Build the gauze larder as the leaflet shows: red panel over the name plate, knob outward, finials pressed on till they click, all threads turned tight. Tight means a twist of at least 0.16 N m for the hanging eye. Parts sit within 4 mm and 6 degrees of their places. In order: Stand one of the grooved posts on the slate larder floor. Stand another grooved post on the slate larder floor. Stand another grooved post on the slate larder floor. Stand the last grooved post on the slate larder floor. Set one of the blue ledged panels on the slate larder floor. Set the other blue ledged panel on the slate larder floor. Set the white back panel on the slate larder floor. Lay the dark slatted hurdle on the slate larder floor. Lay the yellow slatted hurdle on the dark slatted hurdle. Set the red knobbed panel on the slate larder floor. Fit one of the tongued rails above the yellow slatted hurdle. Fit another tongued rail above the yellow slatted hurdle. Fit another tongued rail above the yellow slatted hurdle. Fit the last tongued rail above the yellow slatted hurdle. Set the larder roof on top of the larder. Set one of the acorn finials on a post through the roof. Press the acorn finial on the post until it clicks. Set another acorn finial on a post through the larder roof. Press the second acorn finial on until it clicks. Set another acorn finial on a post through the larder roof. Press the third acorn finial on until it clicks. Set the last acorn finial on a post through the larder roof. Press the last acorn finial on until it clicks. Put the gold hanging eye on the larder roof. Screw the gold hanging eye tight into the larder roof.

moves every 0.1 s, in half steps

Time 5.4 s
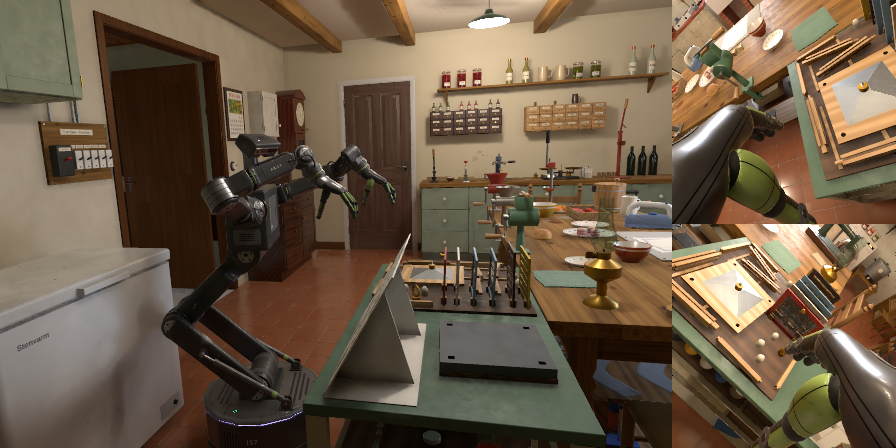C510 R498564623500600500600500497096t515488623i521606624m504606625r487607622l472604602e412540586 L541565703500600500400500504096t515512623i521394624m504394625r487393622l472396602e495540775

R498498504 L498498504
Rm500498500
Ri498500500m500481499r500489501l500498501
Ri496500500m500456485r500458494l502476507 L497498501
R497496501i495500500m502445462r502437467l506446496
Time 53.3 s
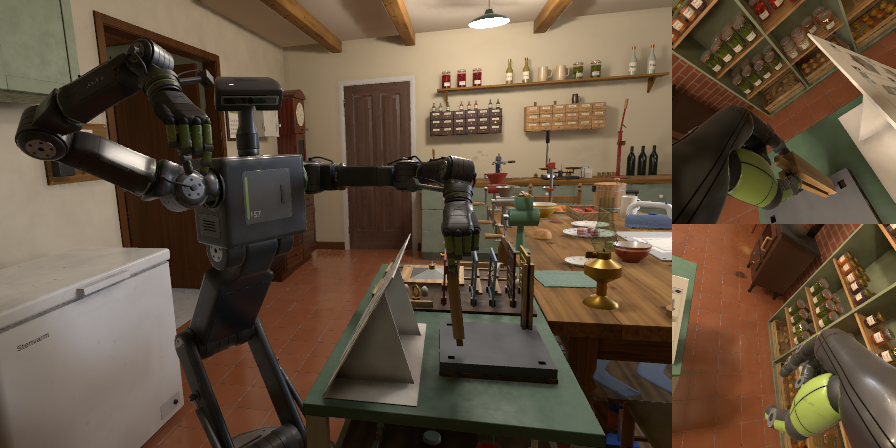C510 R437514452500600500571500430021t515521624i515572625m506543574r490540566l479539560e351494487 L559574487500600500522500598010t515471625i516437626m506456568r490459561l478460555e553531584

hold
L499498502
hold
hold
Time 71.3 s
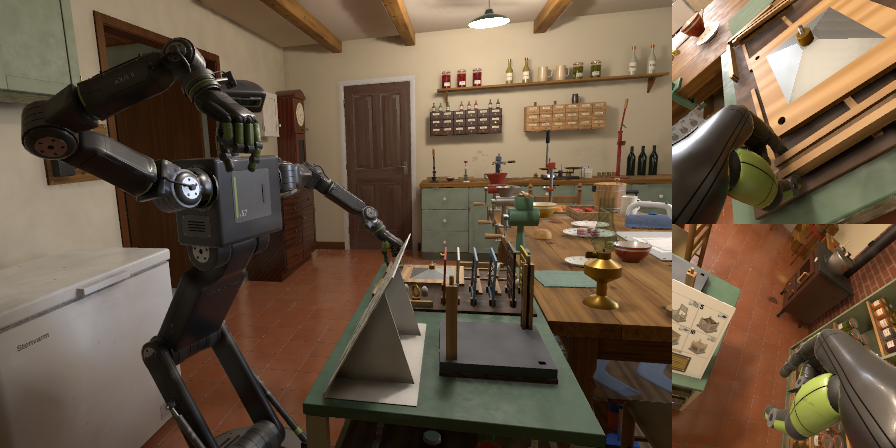C510 R455514462500600500587500451021t515521624i515572625m506543574r490540566l479539560e363494471 L554627694499600494403501526011t515472624i515437625m507456569r490459561l479460555e471535704

L498456490
L497444489
L496432486
L497422480
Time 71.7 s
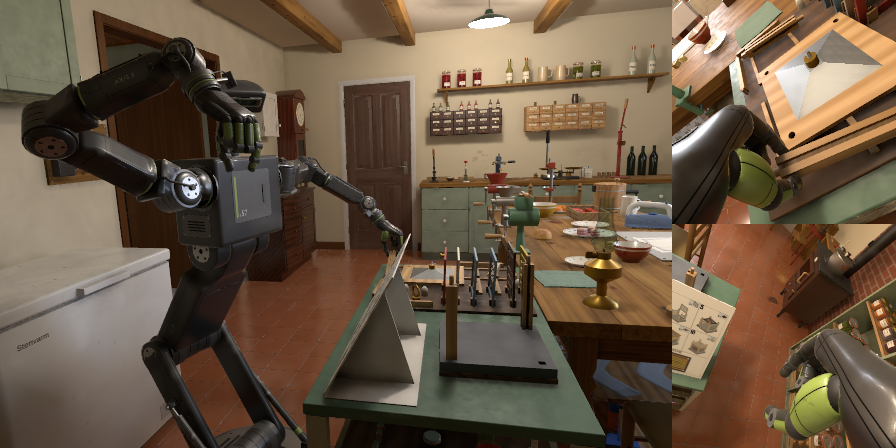C510 R455514462500600500587500451021t515521624i515572625m506543574r490540566l479539560e363494471 L554614692499600494403501526010t515472624i515437625m507456568r490459561l479460555e468529705

L494414472
L491412461
L489414449e471458498
L485418438501500503500e474464498
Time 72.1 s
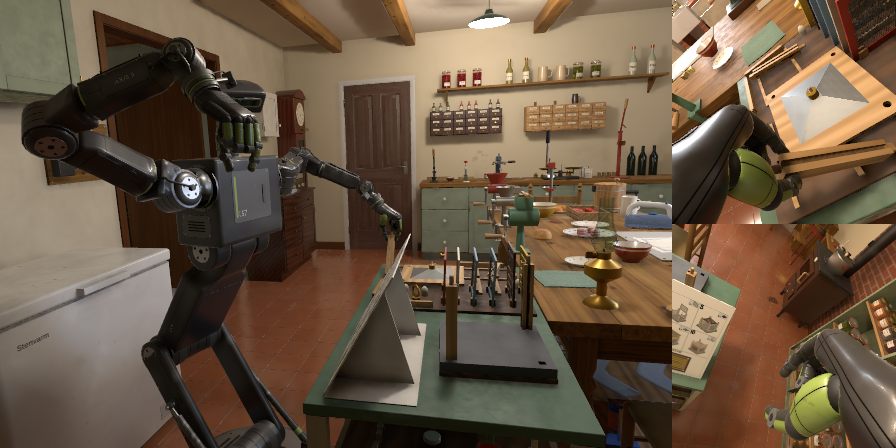C510 R455514462500600500587500451021t515521624i515572625m506543574r490540566l479539560e363494472 L552598685499600494403501526010t515472624i515437625m507456568r490459561l479460555e461519706

L484424433
L483428430
L481432429
L483428430
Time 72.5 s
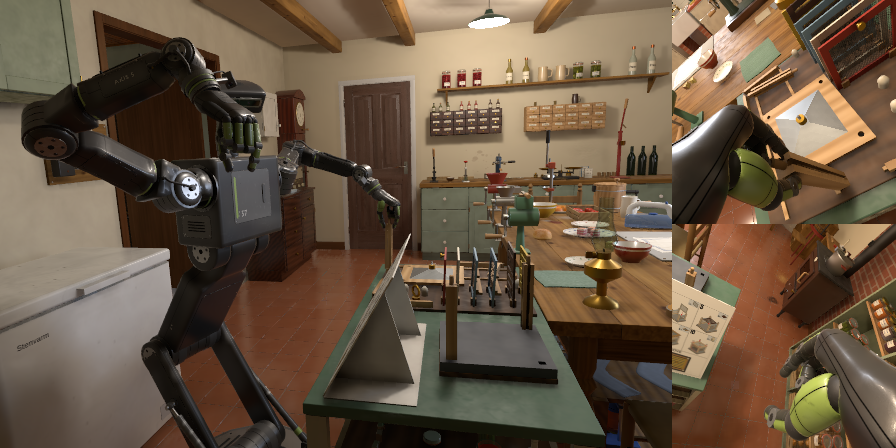C510 R455514461500600500587500451021t515521624i515572625m506543574r490540566l479539560e363494472 L548581668498600495403500526011t515472624i515437625m507456568r490459561l479460555e458513705

L488422433500500500500
L495418436503500499500
L505434423505500498500e533502497
L515464399510500498500e573516495
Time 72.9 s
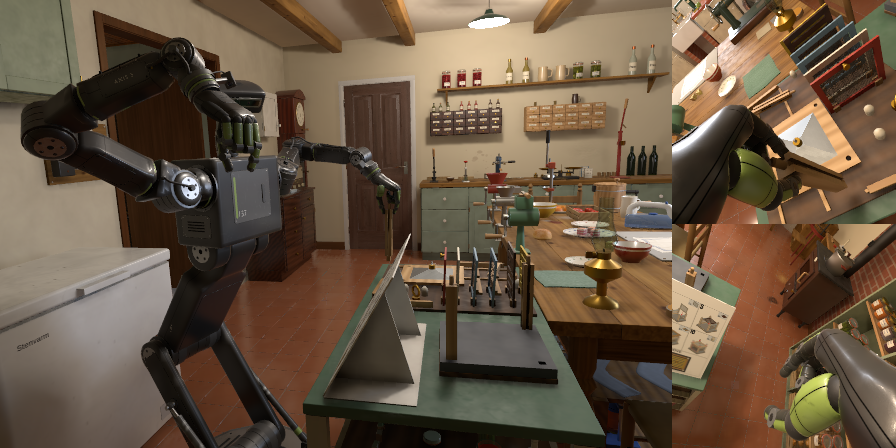C510 R455514461500600500587499451021t515521624i515572625m506543574r490540566l479539560e363494472 L547566653500600498403500525011t515472624i515437625m507456568r490459561l479460555e460511704

L523490381515500497500e609534490
L527504372516500495500e640564475
L527508372516500495500e655594455
L523508383514498496500
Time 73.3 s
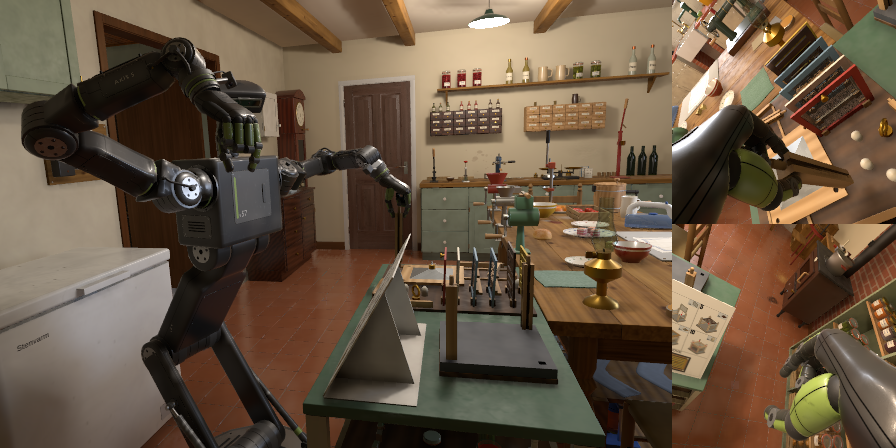C510 R455514461500600500587500451021t515521624i515572625m506543574r490540566l479539560e363494472 L552567630502600508403500525011t515472624i515437625m507456568r490459561l479460555e488523698

L521510389513498498500e641614405
L521510380515498497500e634596381
L522508369518500496500
L522506365519500494500
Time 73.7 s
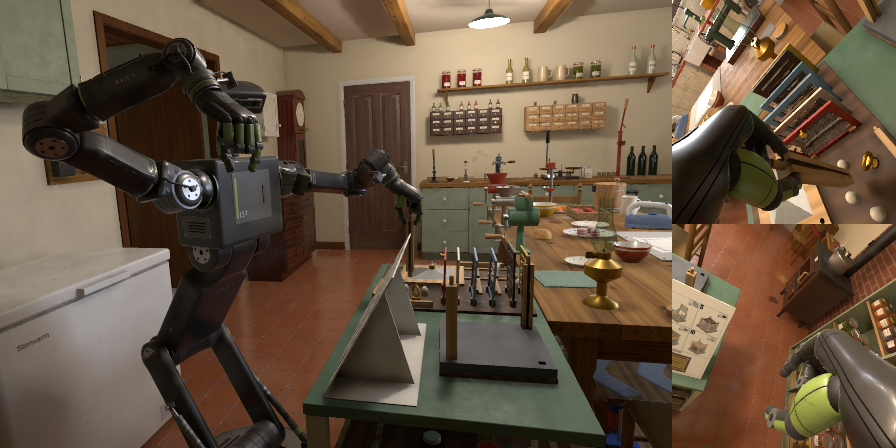C510 R455514461500600500587500451022t515521624i515572625m506543574r490540566l479539560e363494472 L557569605504598519403500524011t515472624i515437625m507456568r490459561l479460555e516544674

L522508365519500494500
L521510366518500496500e558506348
L520510368516500495500e542484357
L521508371516500495500e526482357
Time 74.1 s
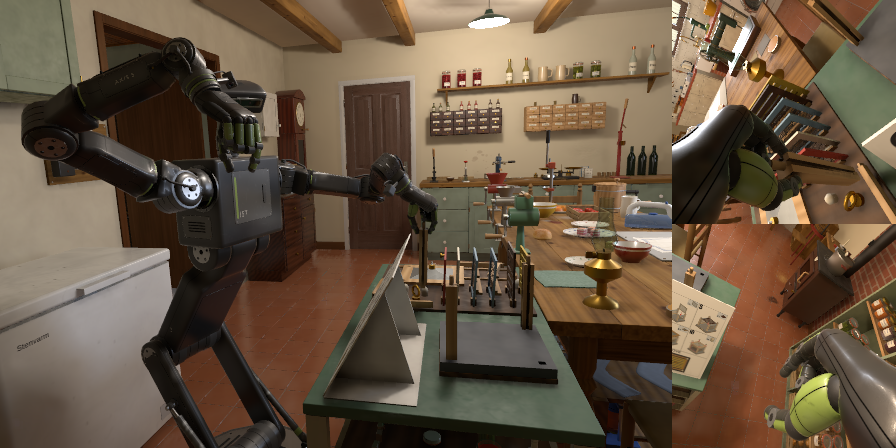C510 R455514461500600500587500451021t515521624i515572625m506543574r490540566l479539560e363494472 L563571573507594533403499523010t515472624i515437625m507456568r490459561l479460555e529546641

L523510372516500495500e512482354
L524510374516502495500
L522510382514502494500
L518508398512500495500
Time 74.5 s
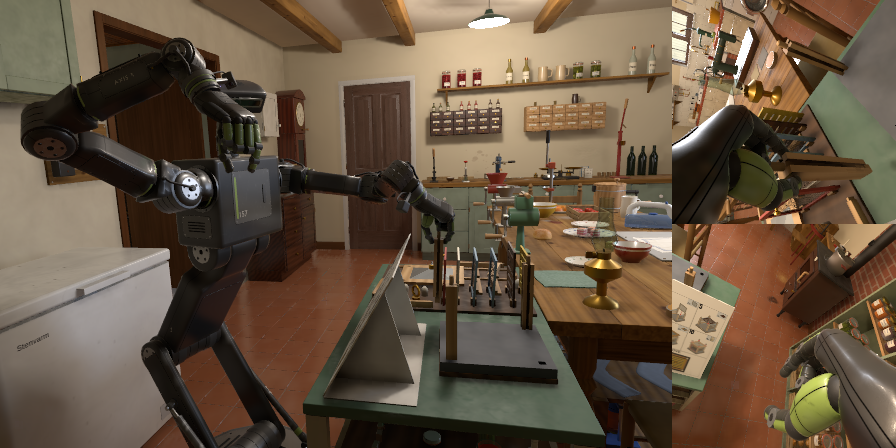C510 R455514461500600500587500451021t515521624i515572625m506543574r490540566l479539560e363494472 L568573547510589545403500522010t515472624i515437625m507456568r490459561l479460555e529542610

L515508415509500496500
L513506437506502497500t500496499r500500499
L510504456504502497500
L509502471503502499500
